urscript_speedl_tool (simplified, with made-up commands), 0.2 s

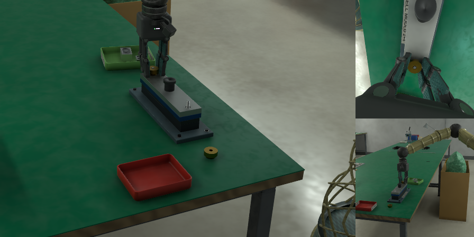R -39 628 1447, 0 100 1, -95 0 -31, 29. Base. Camera 716, 2 47 88, 100 -4 0

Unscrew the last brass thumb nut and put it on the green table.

speedl(in_tool([0.000, 0.000, 0.000, -0.01, -0.01, -1.79]), a=5)
rq_move(255)
set_base([0.000, 0.000, 0.00])
